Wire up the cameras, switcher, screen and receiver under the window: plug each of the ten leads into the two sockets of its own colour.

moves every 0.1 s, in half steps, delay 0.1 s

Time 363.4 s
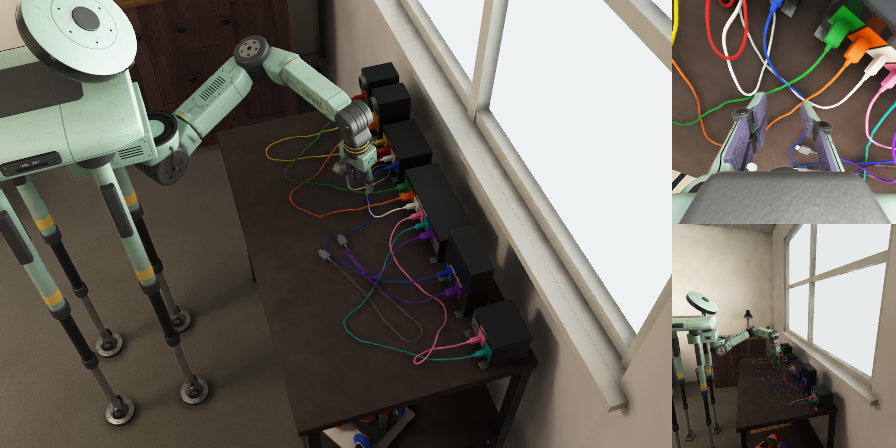C550 R504846574508599510577501436044e438788634

R432506491506428500500e496502504
R434506493506430500500e494490500
R434504493506430500500
R432504495506428500500e492484498
R436506498506428502500e498508506
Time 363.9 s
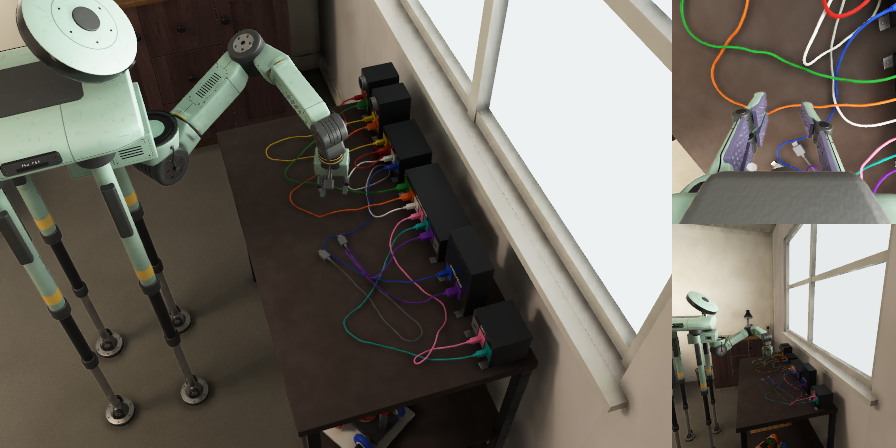C550 R486847571501598518600500495044e435784635

R438506500506430504500e494502506
R434506503508430504500e486486505
R430504503506440504500e478484511
R430506503504452504500e483512523
R442504502502470502500e487522523
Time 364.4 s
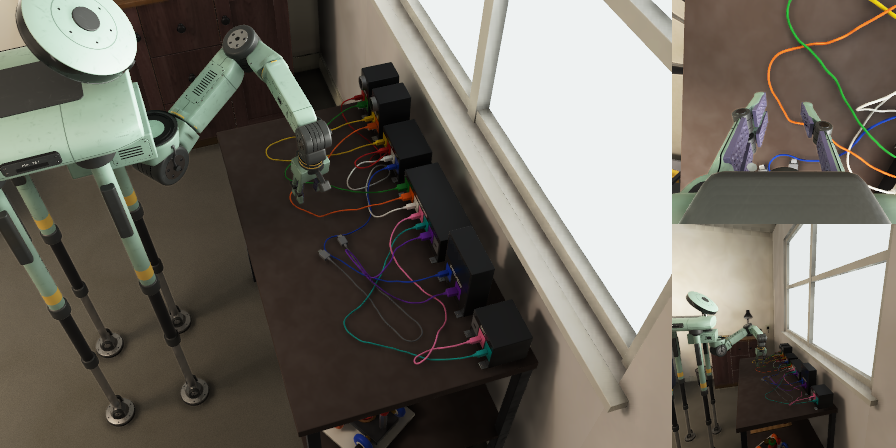C550 R468849571487597521584500554044e432782637

R458502500500486502500
R476500501
hold
hold
hold
